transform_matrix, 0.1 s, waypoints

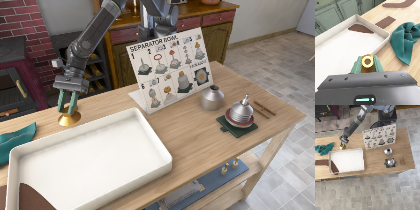R 500 -669 124, 57 -49 -66, -65 -76 0, 32. Base. Camera 1106 -614 574, -68 36 -64, 47 88 0
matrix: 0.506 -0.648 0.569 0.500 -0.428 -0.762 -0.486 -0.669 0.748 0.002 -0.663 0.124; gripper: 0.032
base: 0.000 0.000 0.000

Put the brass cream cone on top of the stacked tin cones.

matrix: 0.549 -0.564 0.617 0.527 -0.377 -0.826 -0.420 -0.608 0.746 -0.002 -0.666 0.162; gripper: 0.023
base: 0.000 -0.001 0.000
